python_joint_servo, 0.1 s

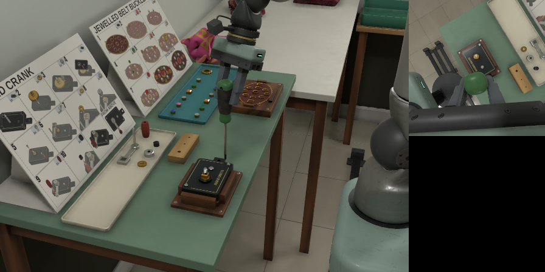R joints -19 -7 -25 119 19 62 -80, 411 22 229, 14 32 -94, 91 -42 -1, 33. Torso joints 463. Camera 129 976 729, 28 -81 -52, -95 -32 -1
arm.servo_j([-0.323, -0.121, -0.431, 2.084, 0.333, 1.078, -1.392])
arm.gripper.move(0.033)
torso.move(0.463)

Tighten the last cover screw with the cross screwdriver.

arm.servo_j([-0.321, -0.087, -0.470, 2.064, 0.352, 1.148, -1.615])
arm.gripper.move(0.023)
